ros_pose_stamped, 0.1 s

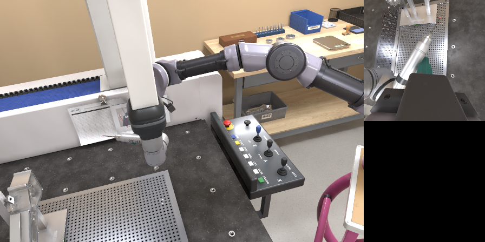R 1009 278 1140, 22 54 -82, 68 -68 -27, 0. Camera 437 797 1752, 46 -66 -59, -85 -51 -9
pose: {position: {x: 1.0087, y: 0.2777, z: 1.1399}, orientation: {x: -0.894, y: -0.329, z: -0.204, w: 0.224}}
gripper: {position: 0.0000}

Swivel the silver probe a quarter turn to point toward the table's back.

pose: {position: {x: 1.0138, y: 0.3245, z: 1.1468}, orientation: {x: -0.883, y: -0.320, z: -0.242, w: 0.244}}
